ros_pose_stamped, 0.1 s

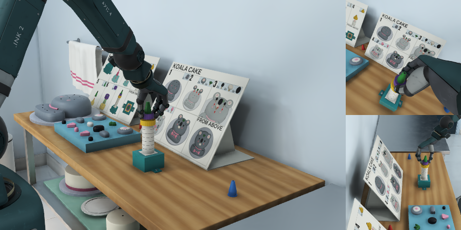R 608 230 968, 4 36 -93, 99 -11 0, 29, tips 15 24 125, 21 69 126, 4 68 125. Base. Camera -116 -687 1285, 64 72 -27, 75 -66 1
pose: {position: {x: 0.6084, y: 0.2299, z: 0.9682}, orientation: {x: -0.732, y: -0.656, z: -0.137, w: 0.125}}
gripper: {position: 0.0292}
thumb: {thumb_x: 0.0147, thumb_y: 0.0240, thumb_z: 0.1248}
index: {index_x: 0.0212, index_y: 0.0687, index_z: 0.1258}
middle: {middle_x: 0.0043, middle_y: 0.0677, middle_z: 0.1250}
base: {forward: 0.0000, left: 0.0000, turn_left: 0.000}

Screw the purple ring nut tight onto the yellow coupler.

pose: {position: {x: 0.6091, y: 0.2310, z: 0.9675}, orientation: {x: -0.687, y: -0.716, z: -0.089, w: 0.088}}
gripper: {position: 0.0339}
thumb: {thumb_x: 0.0147, thumb_y: 0.0210, thumb_z: 0.1248}
index: {index_x: 0.0212, index_y: 0.0727, index_z: 0.1258}
middle: {middle_x: 0.0043, middle_y: 0.0707, middle_z: 0.1250}
base: {forward: -0.0002, left: 0.0000, turn_left: 0.000}
